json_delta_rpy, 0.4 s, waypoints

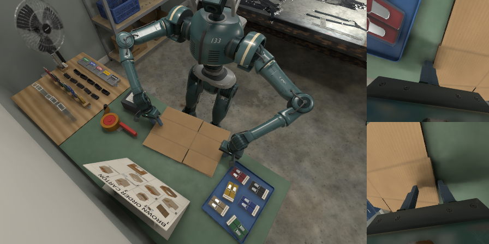R 472 -81 886, -6 34 -94, 17 -93 -34, 50. L 400 354 873, 3 -17 -99, 17 -97 17, 0. Base. Camera 816 417 1830, -40 -34 -85, -60 80 -3

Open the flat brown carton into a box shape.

{"right": {"position": {"x": -3.9, "y": 19.3, "z": 6.8}, "rotation": {"roll": 0.4, "pitch": 0.0, "yaw": 0.0}}, "left": {"position": {"x": 2.4, "y": -11.9, "z": -0.7}, "rotation": {"roll": -0.3, "pitch": -0.2, "yaw": -0.1}}}
